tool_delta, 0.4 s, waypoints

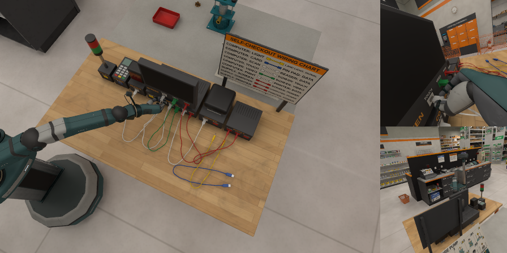R -150 1097 555, 37 50 78, 91 -1 -42, 4, tips 16 33 124, 16 60 125, 7 45 64. Base. Camera 2088, 0 94 35, 100 0 0

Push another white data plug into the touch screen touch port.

R501500503500500500496t502514496i503485495m499500500 B500500500
